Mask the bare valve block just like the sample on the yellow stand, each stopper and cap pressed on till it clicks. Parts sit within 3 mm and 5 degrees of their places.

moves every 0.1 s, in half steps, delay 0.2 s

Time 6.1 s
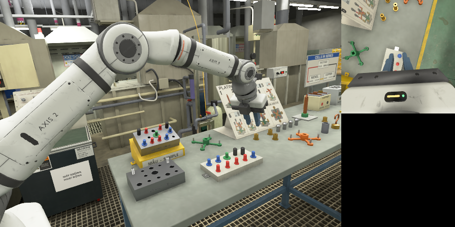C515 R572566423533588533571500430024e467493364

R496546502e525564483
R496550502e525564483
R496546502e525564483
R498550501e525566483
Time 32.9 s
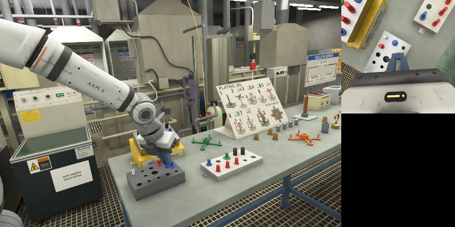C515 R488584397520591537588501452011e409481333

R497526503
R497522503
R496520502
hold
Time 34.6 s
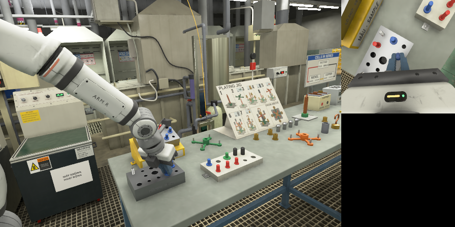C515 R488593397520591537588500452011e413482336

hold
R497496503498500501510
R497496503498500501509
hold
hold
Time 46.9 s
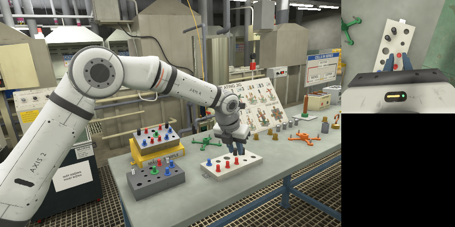C515 R553589413527591531575501434023e455504357

R500512504
R502522506
R502536506
R501542502
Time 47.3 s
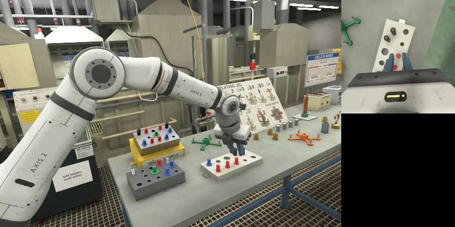C515 R553590413527591531575501434023e456504357

R498538501
R498526501
R498514501
hold
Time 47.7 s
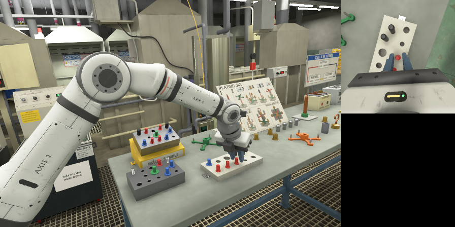C515 R553597413527591531575501434023e458506358

hold
R497502503500502500477
hold
hold
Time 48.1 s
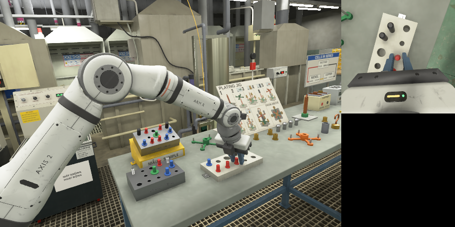C515 R553598413527591531575501433023e458507358

hold
hold
hold
R498500501
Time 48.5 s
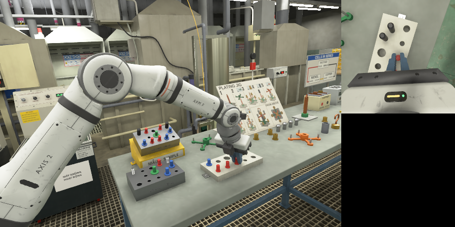C515 R553598414527591531574501433011e458506359

R498490501
R498474501
R496450502
R494430501
R472422495498498501500
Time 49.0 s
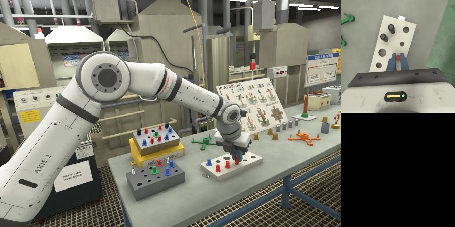C515 R553593413527591531574501433011e456505358

R444430487498496501500
R415452480500494500500
R398476474500490500500
R389494474498486501500
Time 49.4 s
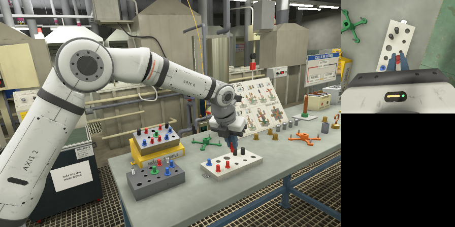C515 R547580411527591532575500434011e450499355

R388500472498484501500
R388502472498484501500
R388502472498484501500
R388502472498482501500
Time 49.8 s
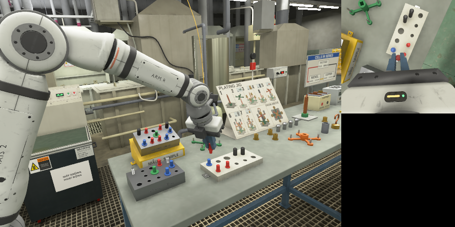C515 R522577405524591535582500443011e430487345

R386502473499482503500
R388500472499484503500
R389502474498486501500
R396506475498490501500
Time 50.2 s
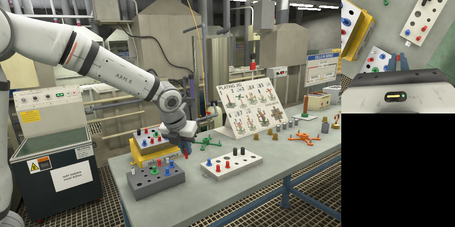C515 R500577398520591537588500453011e414482336

R406514479499494503500
R434522487
R458526494498498501500
R482520499
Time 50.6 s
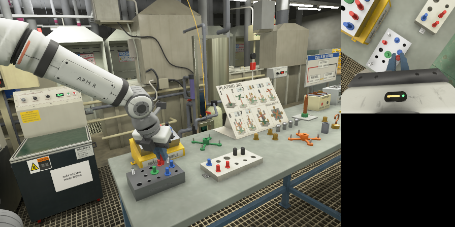C515 R482579394518591538591500458011e402480328

R492510501
hold
hold
hold
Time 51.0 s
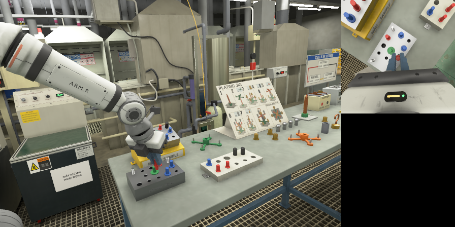C515 R480581393517591538591500458011e401480328

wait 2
R499514507
R501526508
R501534508
R501534506
R497532503
